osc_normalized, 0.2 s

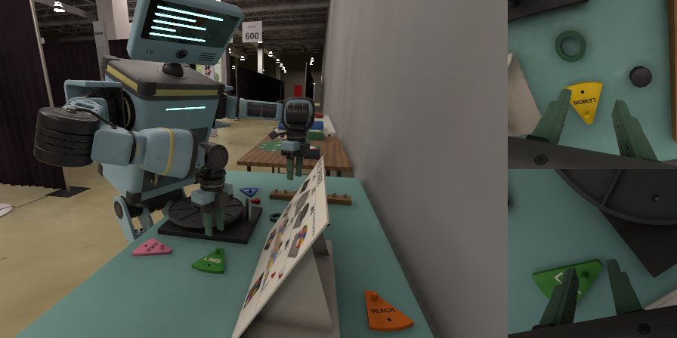R 412 -146 69, 0 1 -100, 5 100 1, 32. L 484 177 161, 0 -1 -100, 4 100 -1, 46. Base. Camera 915 -635 433, -58 77 -27, 80 60 0

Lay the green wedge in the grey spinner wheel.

[0.121, -0.089, -0.043, -0.003, 0.009, 0.066, 0.41, 0.000, 0.000, 0.000, 0.000, 0.000, 0.000, 0.16, 0.000, 0.000, 0.000]
